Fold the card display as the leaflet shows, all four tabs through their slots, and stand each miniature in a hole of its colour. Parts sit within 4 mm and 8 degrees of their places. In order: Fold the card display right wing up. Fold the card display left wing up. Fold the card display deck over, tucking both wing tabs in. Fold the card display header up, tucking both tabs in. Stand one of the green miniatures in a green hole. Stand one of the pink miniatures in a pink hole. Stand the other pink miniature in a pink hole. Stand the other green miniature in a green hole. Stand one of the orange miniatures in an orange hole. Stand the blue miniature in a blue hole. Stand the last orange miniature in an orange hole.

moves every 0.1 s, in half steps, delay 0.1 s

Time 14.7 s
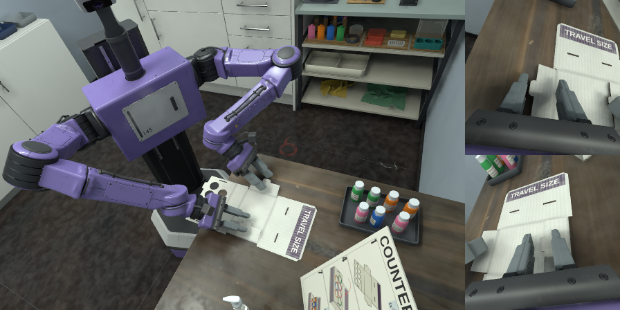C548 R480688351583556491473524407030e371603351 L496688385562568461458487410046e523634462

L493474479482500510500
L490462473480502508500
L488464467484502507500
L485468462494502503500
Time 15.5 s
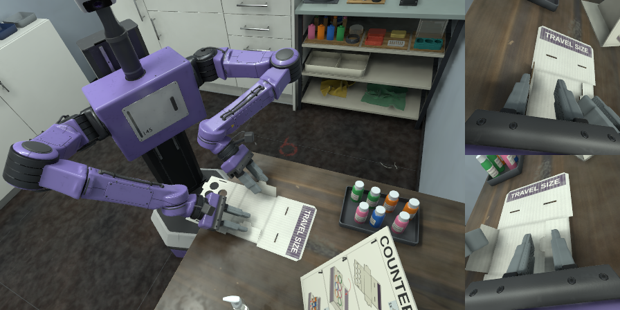C548 R480688352583555491474524407030e371603351 L492681376559567455457478412035e521633456

L486516469497516497494
L490524476494516500500
L492530480493516501500
L493534484493514501500
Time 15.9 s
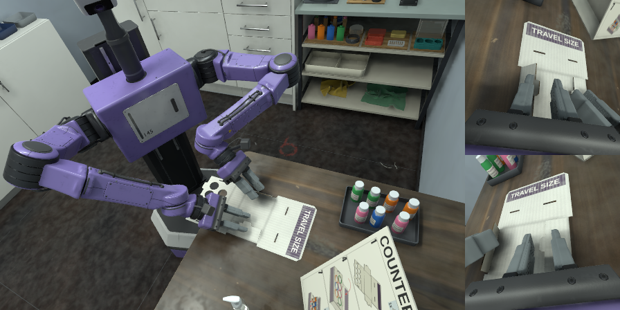C548 R480688351583555491474524407030e371603351 L489682371556566450451478416030e520635454

L493534487493510501500
L496536490496506501500
L499536493
L501528496500502500500
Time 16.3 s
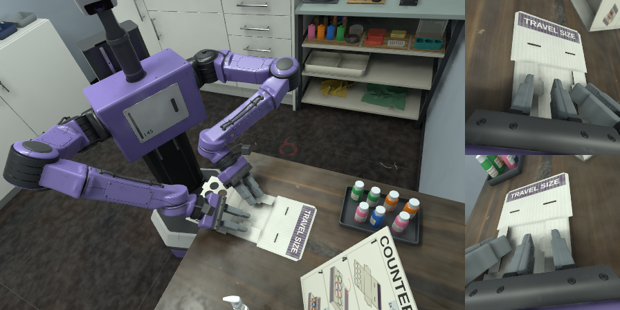C548 R480688351583555491473524407030e371603351 L488688369553564443445474420029e521640455

hold
hold
hold
R500504500500502508500
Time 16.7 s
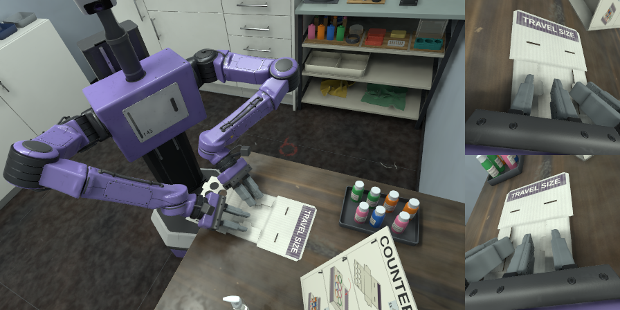C548 R480688352583555491474524407030e371603351 L488688369553562443444475421029e520640455

R496486496496506513500
R493476487489510514500
R493468476483514514500
R490478467479516515500
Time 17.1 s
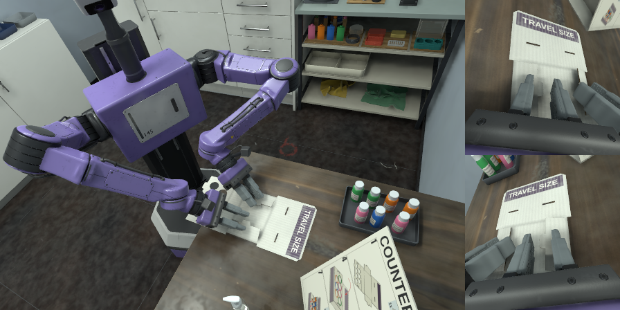C548 R478685351578560484468517407030e375594359 L488688369554562443444475421029e520640455

R489488460477516517500
R490508456481514515500
R495524455484512513496
R500532463489508508500
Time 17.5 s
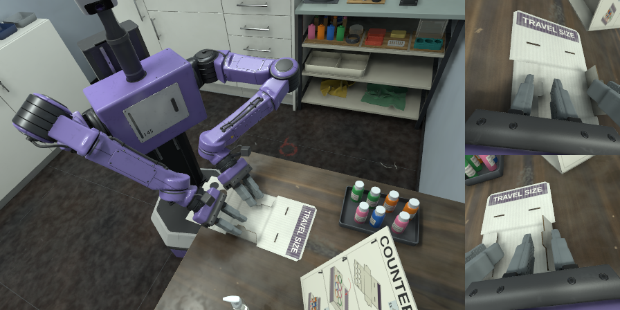C548 R476684344571564471459503409026e383587370 L488688369554562443444475421029e520640455

R506528477
R506518489
R506510494500502500500
hold
